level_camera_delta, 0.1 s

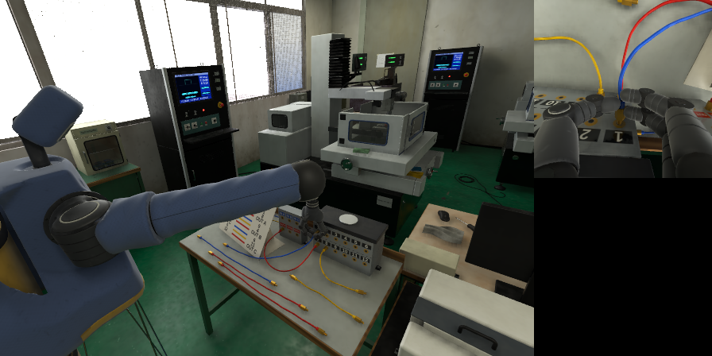R 176 801 1074, 2 100 2, -77 0 64, 2, tips 0 -16 159, 15 5 159, -15 12 162. Base. Camera 1787, -3 40 92, 100 7 0

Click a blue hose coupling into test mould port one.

R503500504500500500498t500515490i500492494m500484491 B500500500
